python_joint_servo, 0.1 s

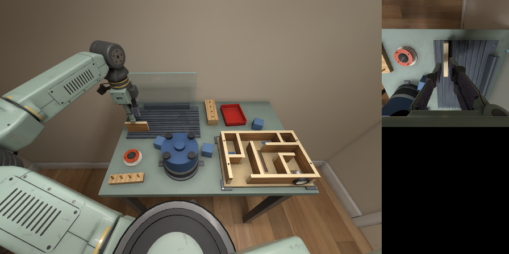R joints -63 103 84 99 76 94 -114, 720 108 109, 0 0 -100, 97 -23 0, 17. Torso joints 616. Base. Head -14 49. Camera 232 -18 543, 64 -16 -75, -24 -97 0
arm.servo_j([-1.107, 1.805, 1.461, 1.730, 1.318, 1.639, -1.987])
arm.gripper.move(0.017)
torso.move(0.616)
base.move(0.000, 0.000, 0.000)
head.move(-0.240, 0.850)

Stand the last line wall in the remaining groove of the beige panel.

arm.servo_j([-1.108, 1.793, 1.478, 1.739, 1.337, 1.621, -1.994])
head.move(-0.239, 0.850)
